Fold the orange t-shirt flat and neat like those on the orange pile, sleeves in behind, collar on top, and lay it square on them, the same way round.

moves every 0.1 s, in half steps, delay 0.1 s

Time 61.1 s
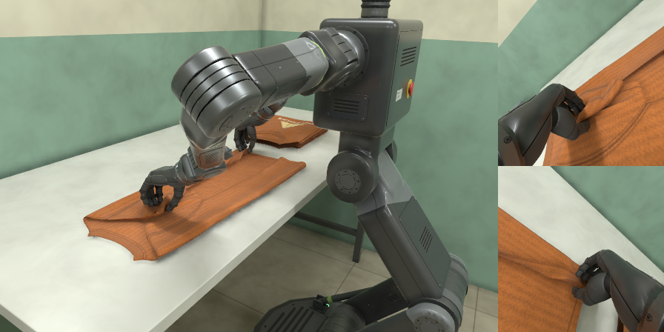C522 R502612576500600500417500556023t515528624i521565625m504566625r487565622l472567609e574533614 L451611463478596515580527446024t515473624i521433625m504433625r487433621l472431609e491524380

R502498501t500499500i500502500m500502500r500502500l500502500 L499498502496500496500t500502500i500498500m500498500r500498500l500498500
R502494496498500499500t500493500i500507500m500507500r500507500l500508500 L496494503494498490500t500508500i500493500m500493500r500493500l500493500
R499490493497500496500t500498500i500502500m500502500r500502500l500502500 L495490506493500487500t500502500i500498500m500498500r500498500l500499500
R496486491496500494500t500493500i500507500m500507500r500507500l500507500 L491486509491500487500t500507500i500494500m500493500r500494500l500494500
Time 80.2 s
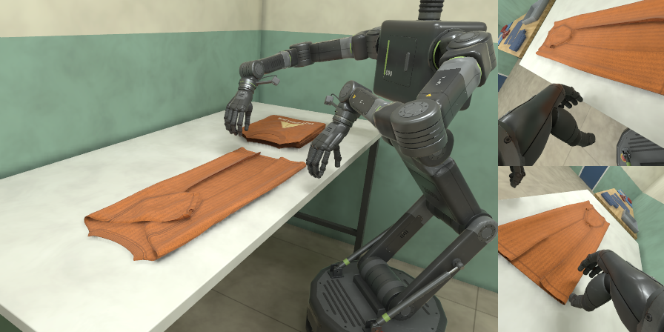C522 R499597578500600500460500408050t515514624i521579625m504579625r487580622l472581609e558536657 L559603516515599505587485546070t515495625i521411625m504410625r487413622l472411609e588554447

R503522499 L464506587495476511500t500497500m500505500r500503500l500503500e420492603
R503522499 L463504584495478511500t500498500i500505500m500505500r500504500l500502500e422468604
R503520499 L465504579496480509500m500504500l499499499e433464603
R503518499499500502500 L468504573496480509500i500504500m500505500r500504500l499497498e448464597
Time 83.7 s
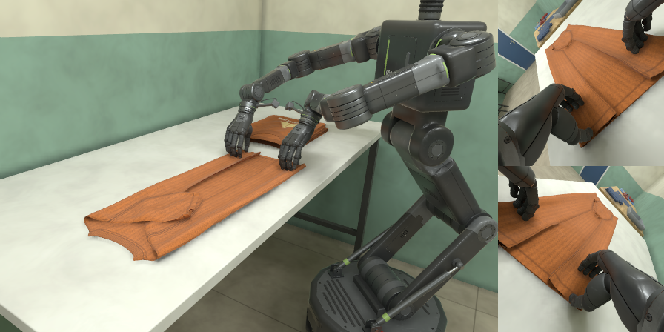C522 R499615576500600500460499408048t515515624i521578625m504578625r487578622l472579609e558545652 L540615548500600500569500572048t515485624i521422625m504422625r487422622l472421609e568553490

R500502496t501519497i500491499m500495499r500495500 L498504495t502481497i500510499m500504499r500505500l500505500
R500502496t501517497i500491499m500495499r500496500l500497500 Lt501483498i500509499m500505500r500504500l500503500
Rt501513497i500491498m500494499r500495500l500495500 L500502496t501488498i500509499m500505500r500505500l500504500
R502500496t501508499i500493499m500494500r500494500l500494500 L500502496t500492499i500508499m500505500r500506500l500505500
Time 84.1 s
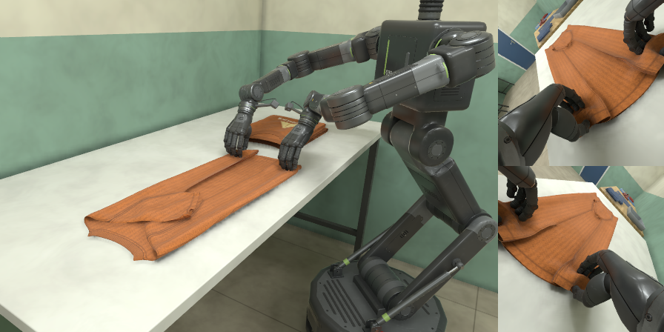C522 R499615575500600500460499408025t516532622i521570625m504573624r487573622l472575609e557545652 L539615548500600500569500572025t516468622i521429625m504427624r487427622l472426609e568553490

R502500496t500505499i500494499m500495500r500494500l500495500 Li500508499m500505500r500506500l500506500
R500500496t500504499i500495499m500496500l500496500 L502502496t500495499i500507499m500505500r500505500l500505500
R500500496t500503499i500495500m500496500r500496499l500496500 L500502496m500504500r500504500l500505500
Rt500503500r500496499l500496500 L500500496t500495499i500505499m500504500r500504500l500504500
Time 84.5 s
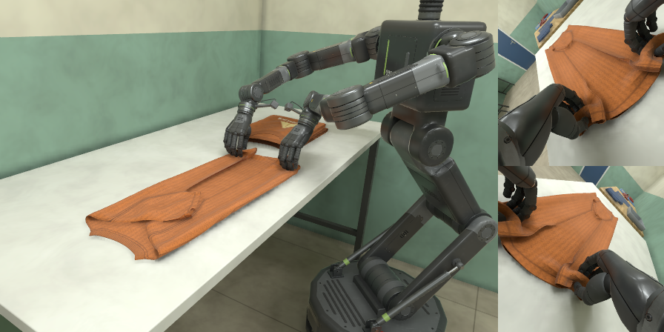C522 R498615574500600499460499408013t516538621i521564623m504567624r487567622l472568609e557545651 L539615547500600500569501572014t516464622i521436624m504433624r487434622l472432609e568552489

R500498496t500504499i500496500m500497500 L500500496t500496499r500504500
Rt500505499i500495499m500496500r500497500l500497500 L500502496t500495499i500504500m500503500l501502500
R500500496t500506499r500497500l500497500 L500502496t500494498i500505499m500503499r500503500l501502500
Ri500495499m500497500r500497500 L501500494t500493498i500505499l500503500
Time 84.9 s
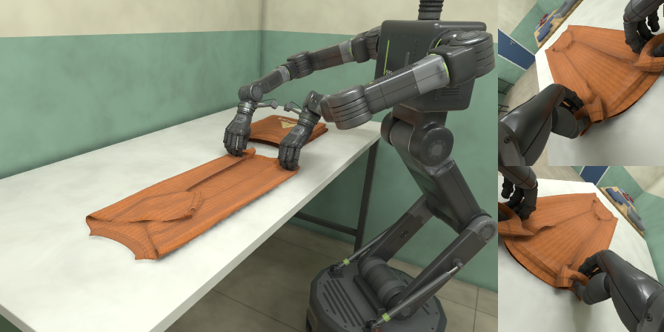C522 R498615574500600499460499408009t516538621i521561624m504564624r487563621l472564609e557545651 L538615547500600500569500572009t516462621i521439624m504436624r487438622l472436609e568552489

R500500496t500507498m500497499r500497500l500498500 Li500505499m500503500r500503500
Rt500507498i499495499m500496500r500497500l500498500 L500500496
R500500496t500508498i499495499r500497500l500498500 L500500496t500494498m500503500l500501500
R498500495m500497500l500498500 L498500495t500493498i499505499r500502500l500502500
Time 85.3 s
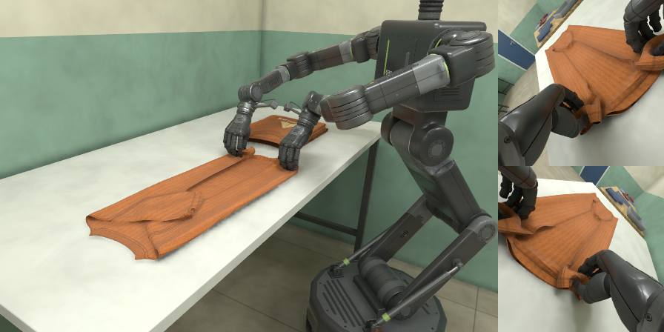C522 R498615573500600499460499408006t517540622i521559624m504561624r487559622l472561609e556545650 L538615546500600500569500572005t516460621i521441624m504439624r487441622l472439609e568552488

Rt500509497i500494498m500497499r500498500l501498500 Lm500503500
R500500496i500493498m500496499r500497500l501497500 L498502495i500505499r500502500
R500500496 Lt500492497i500506498l500501500
R498500495 L499502493m500503499r500502500l500502500
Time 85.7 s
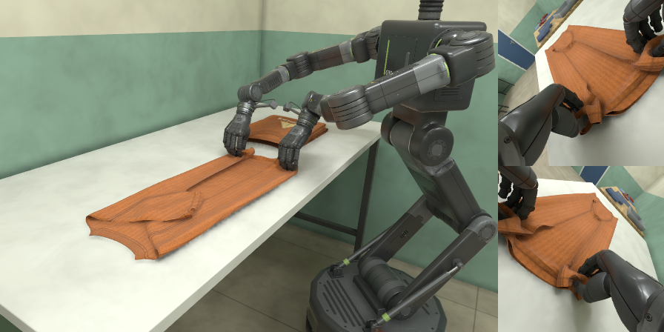C522 R497615572500600499460499408004t517540622i521559624m504559624r487557622l473559609e556546650 L538615546500600500569500572004t516460622i521442624m504440624r487442622l472440609e568552488

Rt500510496
R500500496 L498502495
Ri500493498r500499500 L500500496t501491497
L500500496500498500500
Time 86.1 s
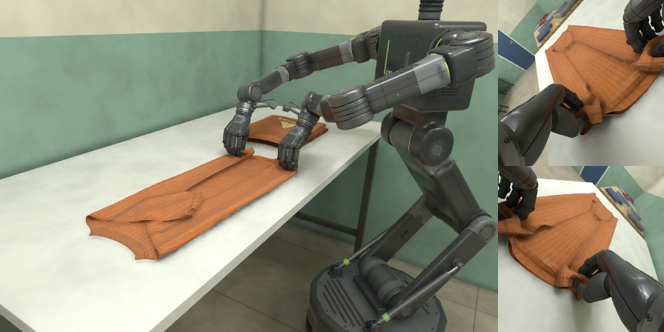C522 R497615572500600500460499408004t517540622i521559624m504559624r487556622l473558609e556546649 L537615545500600500569500572004t516460622i521442624m504441624r487444622l472442609e568552487

L502502496i500506498
Rm500497499l500499500
hold
Lr500501499
Lt500491497
hold
R501500498
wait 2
R500490496 L500490496
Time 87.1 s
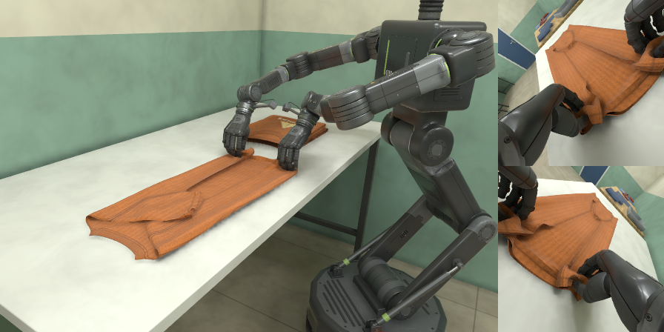C522 R497615572500600499460499408004t517540622i521558624m504559624r487556622l473557609e555546649 L537615545500600500569500572003t516460622i521442624m504441624r487444621l472442609e568552487

R500480496 L500480496
R498472495 L498474495t500491497m500503499
R498468495 L501470494i499507498e492480494
R497460492 L500462491
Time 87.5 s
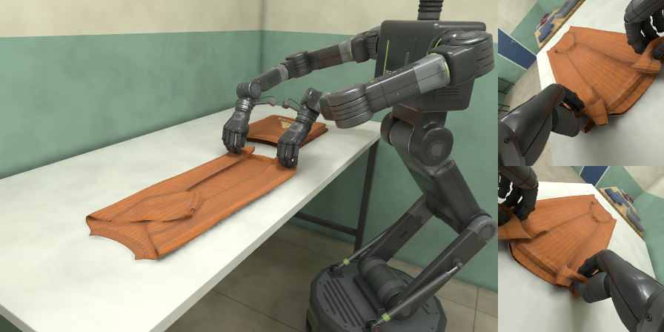C522 R496611571500600500460500408003t517540622i521558625m504558624r487555622l473557609e555544649 L537612544500600500569500572003t516460622i521442624m504441624r487444621l472442609e567551486

R496454489 L496454489t500491497l501501500
R495450488 L494450490i500508498r500501500e489462490
R496450489 L495450488t501490497e485446490
R496450489 L496452489m500503499l500501500e485440495
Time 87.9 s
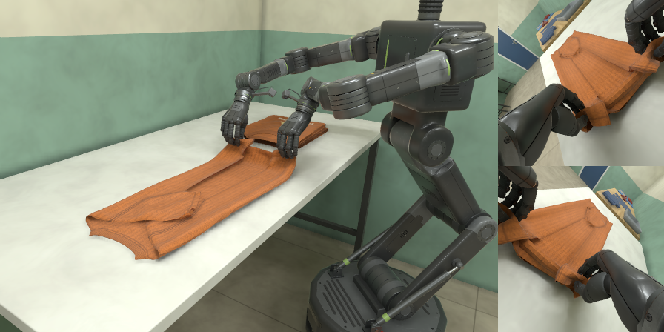C522 R495602569500600500460500408003t517540622i521558625m504558624r487555622l473557609e554541649 L535602542500600500569500572003t516460622i521442625m504441624r487445621l473443609e565545484

R496452489 L496454489m500504499r500501500e487440494
R494454486 L493456487t500489496i499509497l500501500e490442493
R493460483 L492460485r500502500l500501500e493444487
R491462482 L493462483m500504499e496458489
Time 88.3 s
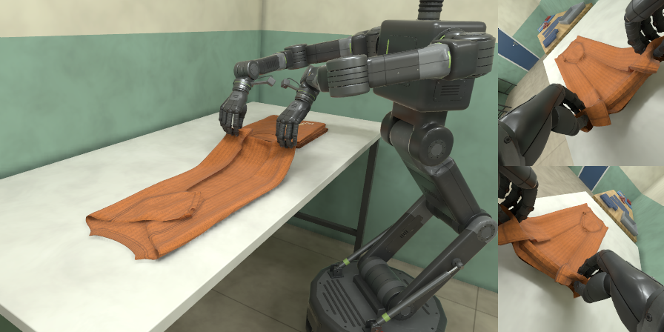C522 R494593567500600499460499408003t517540622i521558625m504558624r487556622l473557609e552537648 L534593540500600500569500573003t516460623i521442625m504442624r487446621l473444609e563532482

R493462483 L493462483i500509497l500501500e499466488
R493462483 L493464483t501488496e500464487
R493464483 L491464482e500454491
R492462485 L491462482e502458487
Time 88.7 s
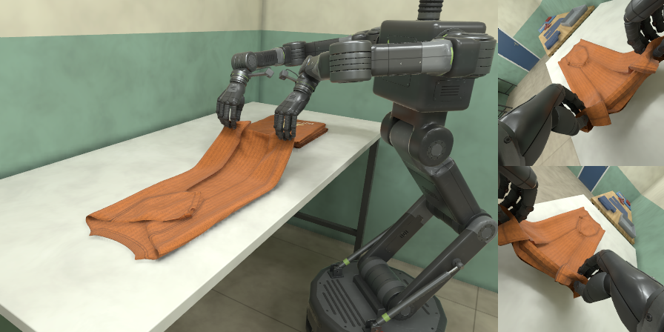C522 R492586563500600500460500408003t517540622i521558625m504558624r487556622l473557609e550534646 L532586537500600500569500573002t516460623i521442625m504442625r487447621l473445609e562523479

R492464485 L492464485i499510496m501505498r500501500l500501500
R496476489 L497478492
L500490496i499510497
Lt501487495i500510497
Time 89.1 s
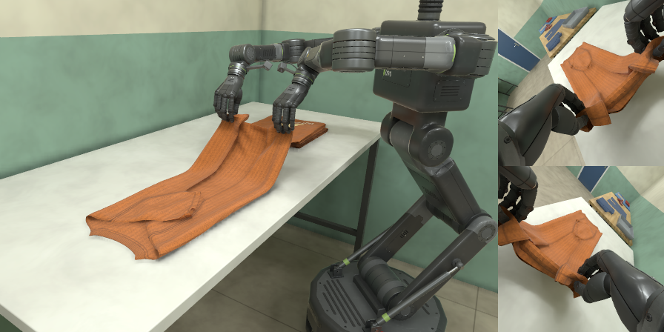C522 R490580561500600500460500408003t517540622i521558625m504558624r487556622l473557609e548532643 L530580534500600500569500573002t516460623i520442625m504443625r487447622l472446609e563517477

hold
Lr500501500
hold
hold
hold
R504498497
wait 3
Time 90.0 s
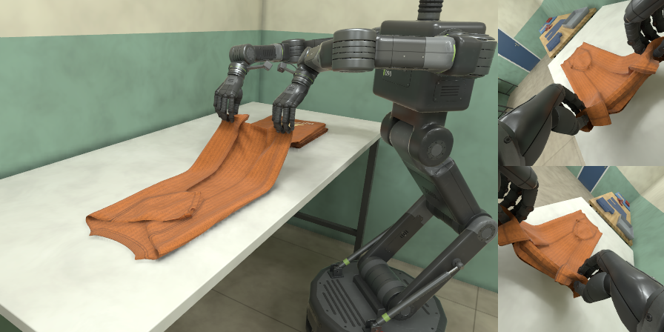C522 R490580561500600499460499408003t517540622i521558625m504558624r487556622l473557609e548532643 L530580534500600500569500573002t517460623i521442626m505443625r487448622l472446609e563517477

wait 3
B502502500
B507506500
B514513500
R498500495 B521521500
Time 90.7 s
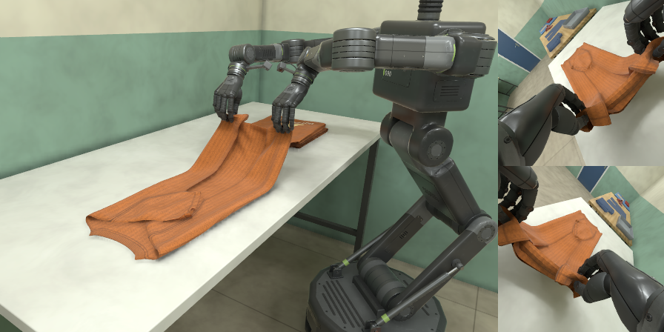C522 R489580560500600499460499408003t517540622i521558625m504558624r487556622l473557609e547532642 L529580533500600499569501572002t517460623i521442626m505443625r487448622l473446609e562517476

B528528500
B533533500
B538537500
B543541500
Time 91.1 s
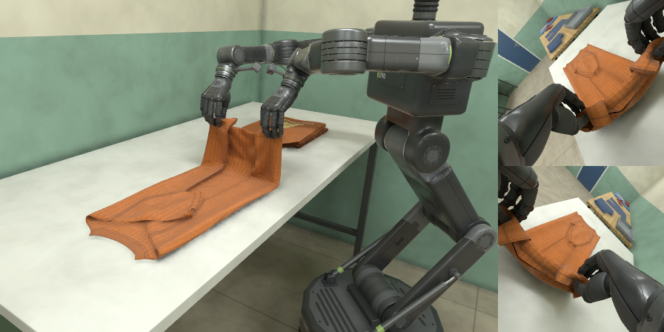C522 R479580544500600500460500408003t517540622i521558625m504558624r487556622l473557609e538532628 L519580517500600500569500573002t517460623i521442626m505443625r487448622l473446609e553517462

B547545500
B548547500
B550549501
B550549501
